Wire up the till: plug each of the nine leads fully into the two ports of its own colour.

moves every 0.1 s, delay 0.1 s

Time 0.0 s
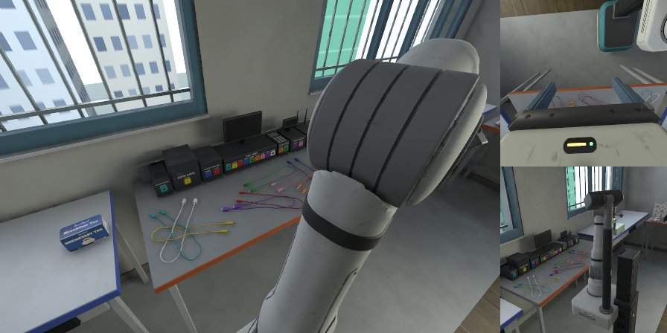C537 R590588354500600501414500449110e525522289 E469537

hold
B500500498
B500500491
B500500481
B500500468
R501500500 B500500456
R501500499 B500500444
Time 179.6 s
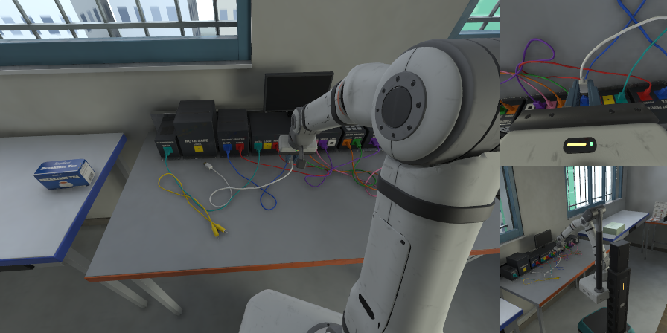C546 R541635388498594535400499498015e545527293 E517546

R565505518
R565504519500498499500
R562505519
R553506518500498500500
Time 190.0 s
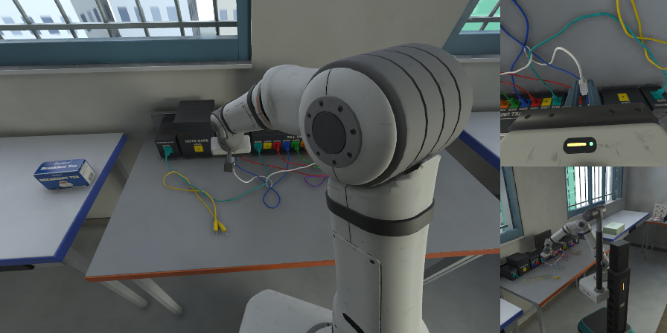C546 R489629379497594534400498494015e527526288 E517546

R561501504500508500500
R561501503499507500500
R561501504500507499500
R561501505500507499500
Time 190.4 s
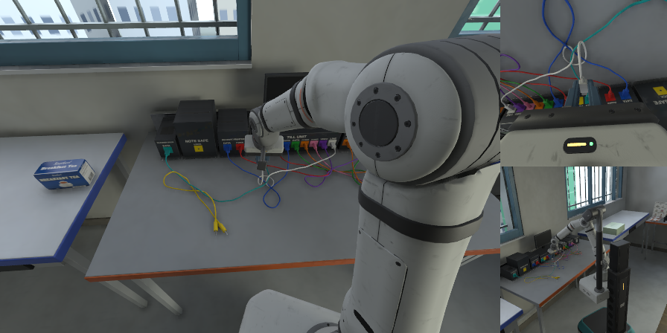C546 R515630381500594534400498505015e536524286 E517546

R561501504500507499500
R561501504500507499500
R560501504500508499500
R560501504500508500500
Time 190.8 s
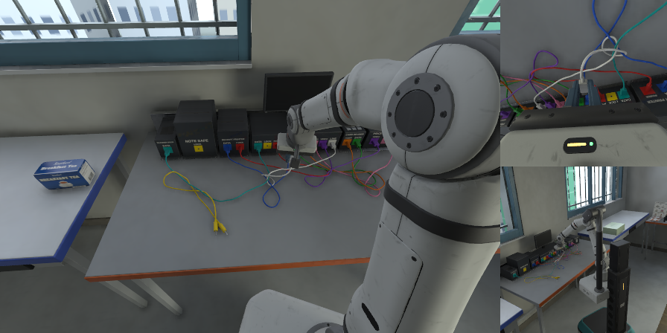C546 R540630382504594534401499515015e543524286 E517546

R561501504500507500500
R561501504500507499500
R559501504500507499500
R553501503500507499500
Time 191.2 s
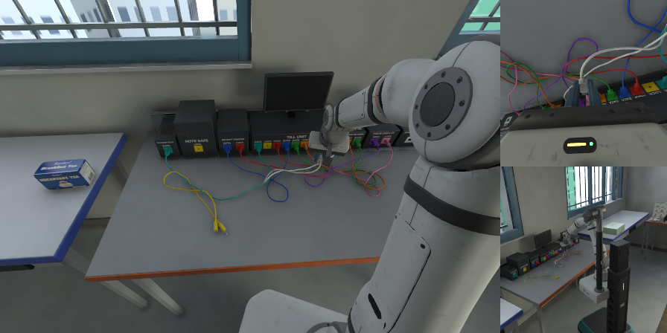C546 R568631384508594533404499527015e550525289 E517546

R546501503500506499500
R533501502500504499500
R522500501500502500500
R511499500500501500500
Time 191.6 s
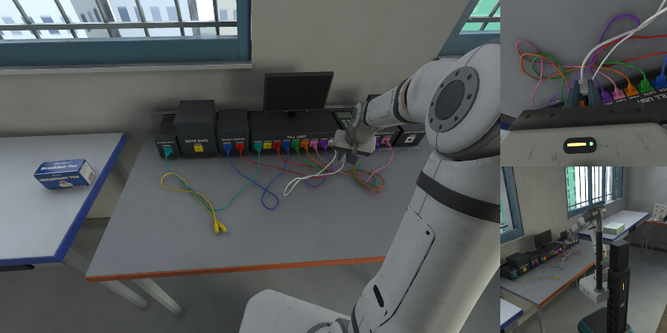C546 R583631385511594532405499532015e555526291 E517546

R505499500500501500500
hold
R500500500
hold
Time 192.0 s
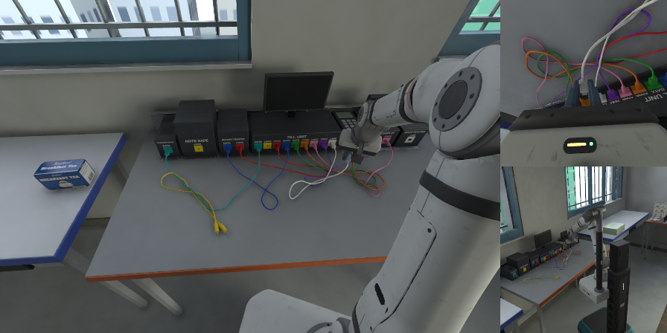C546 R584631385511594532406499533015e556526291 E517546

hold
hold
hold
R507500501500499500500
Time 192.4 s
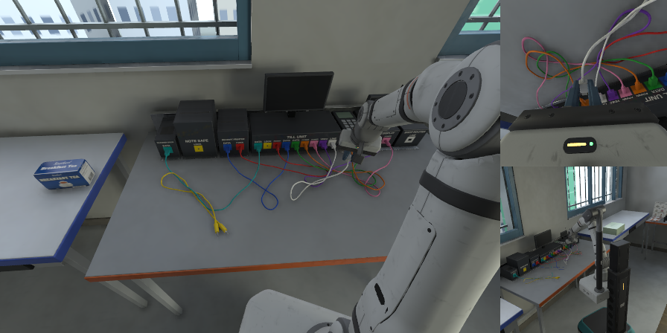C546 R584631385511594532406499533015e556527291 E517546

R517501503500497500500
R534502505500494500500
R549502507500492500500
R560502509500491500500
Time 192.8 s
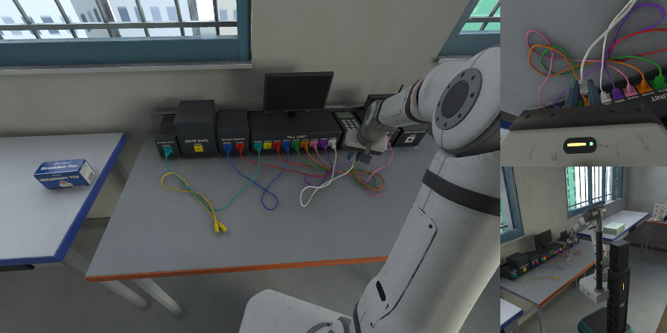C546 R594631387509594533404499527015e562529294 E517546

R565503510501491500500
R567504510501490499500
R568505510500490499500
R567506510500491499500
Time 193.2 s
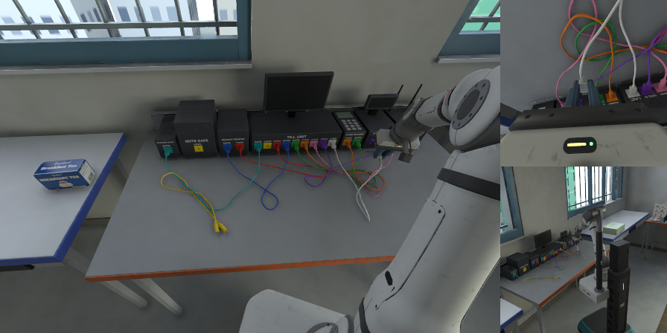C546 R620633391504594534401499514015e577537302 E517546

R567507510500491500500
R566507509501492500500
R564508510501492499500
R554509511500493499500
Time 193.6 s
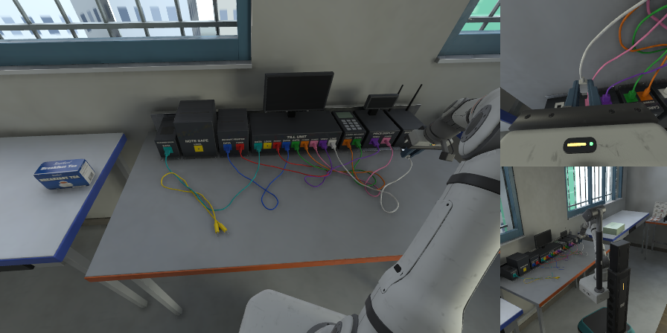C546 R648636395500594535400499501015e594552308 E517546

R542510513500494499500
R526511515
R513512515
R503509513
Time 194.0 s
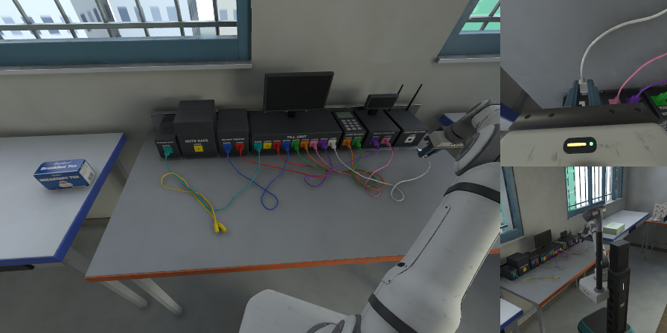C546 R663641401498594534400500494015e603567314 E517546

R500507509
R499503505
R500501502
R500499501
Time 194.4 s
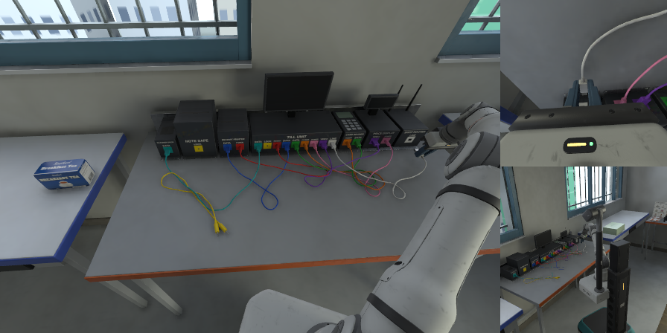C546 R663643404498594534400500494015e603570316 E517546

hold
hold
hold
B502500500
B505500500
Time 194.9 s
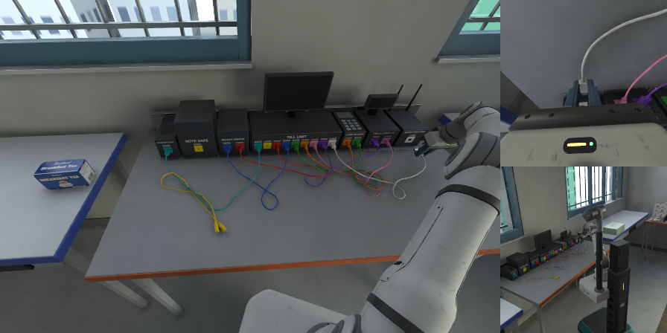C546 R664642404498594535400500494015e604570316 E517546

B508500500
B509500500
B509500500
B509500500
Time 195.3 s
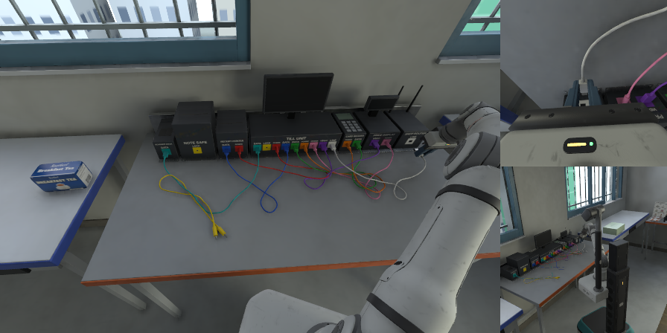C546 R664643404498594535400500494015e603570316 E517546

B509500500
B507500500
B505500500
hold
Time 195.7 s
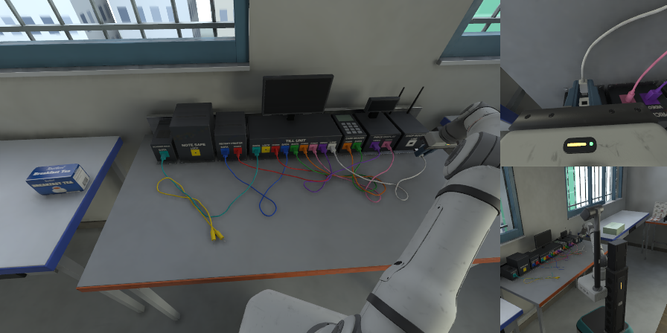C546 R664642404498594535400500494015e603570316 E517546

hold
hold
hold
hold
hold
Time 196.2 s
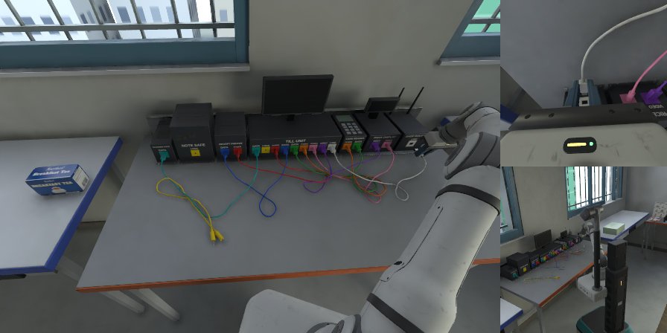C546 R664643404498594535400500494015e604570316 E517546

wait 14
R501499504501500500500
R502498509
R501499513502500500500
R500500515503500500500
R499500513
